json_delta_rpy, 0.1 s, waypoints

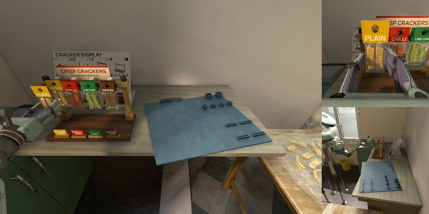R 792 234 180, 94 -35 0, -35 -94 -1, 57. Base. Head -20 36. Camera 238 -30 491, 76 -28 -59, -34 -94 0

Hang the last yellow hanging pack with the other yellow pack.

{"arm": {"position": {"x": 11.5, "y": -5.3, "z": 0.6}, "rotation": {"roll": 0.1, "pitch": -0.1, "yaw": 0.2}, "grip": 0.46}, "base": {"forward": -0.4, "left": -0.3, "turn_left": 0.0}, "head": {"pan": -0.1, "tilt": 0.0}}
